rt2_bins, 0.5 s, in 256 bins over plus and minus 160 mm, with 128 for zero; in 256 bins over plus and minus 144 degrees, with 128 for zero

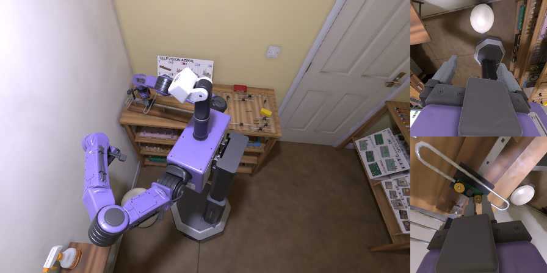R 614 -314 100, 0 0 -100, -84 54 0, 18. L 379 251 323, 0 0 -100, 0 -100 0, 94. Base. Camera -140 479 1233, 18 -53 -83, -91 -41 6

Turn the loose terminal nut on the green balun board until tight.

0 127 129 129 128 128 133 177 128 128 128 128 128 128 0 128 128 128
